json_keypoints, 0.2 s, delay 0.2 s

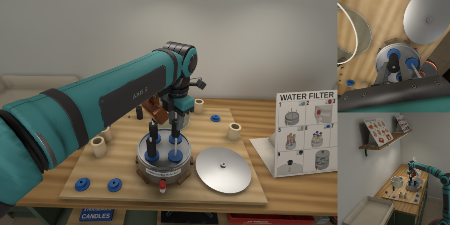R 504 -457 175, 0 0 -100, -91 -42 0, 29. Camera 65 -326 573, 77 -19 -61, -23 -97 1
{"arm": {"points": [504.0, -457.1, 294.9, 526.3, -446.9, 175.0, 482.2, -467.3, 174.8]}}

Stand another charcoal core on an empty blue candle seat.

{"arm": {"points": [503.5, -457.2, 280.5, 531.8, -444.3, 160.6, 475.8, -470.2, 160.4]}}
